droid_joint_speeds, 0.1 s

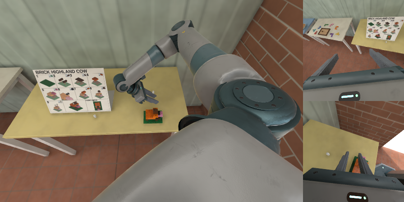R joints 79 42 -115 110 77 -103 12, 428 -380 139, -31 -58 -75, -88 47 0, 37. L joints 92 82 -45 139 91 -96 -142, 463 399 594, 68 -3 -73, -24 -95 -18, 128. Torso joints 805. Base. Head -43 55. Camera 107 -48 779, 42 -39 -82, -68 -73 0

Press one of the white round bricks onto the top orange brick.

[0.10, 0.06, -0.18, -0.02, -0.50, 0.13, -0.75, 0.71, 0.00, 0.00, 0.00, 0.00, 0.00, 0.00, 0.00, 0.00, 0.000, 0.000, 0.000, 0.00, 0.00, 0.00]
